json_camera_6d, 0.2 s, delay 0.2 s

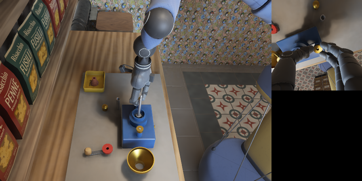R 10 34 940, -8 68 73, 36 -66 66, 16, tips 0 -20 176, 15 19 178, -15 18 177. Camera 843, 7 -69 -72
{"arm": {"position": [0.010, 0.034, 0.940], "rotation": [-0.931, -0.310, 0.193, 0.357, -0.662, 0.659], "gripper": 0.016, "thumb": [0.000, -0.020, 0.176], "index": [0.015, 0.019, 0.178], "middle": [-0.015, 0.018, 0.177]}}

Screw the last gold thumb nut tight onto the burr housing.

{"arm": {"position": [0.008, 0.037, 0.945], "rotation": [-0.744, -0.518, 0.422, 0.664, -0.505, 0.551], "gripper": 0.000, "thumb": [0.000, 0.004, 0.166], "index": [0.015, -0.001, 0.169], "middle": [-0.015, 0.000, 0.171]}}
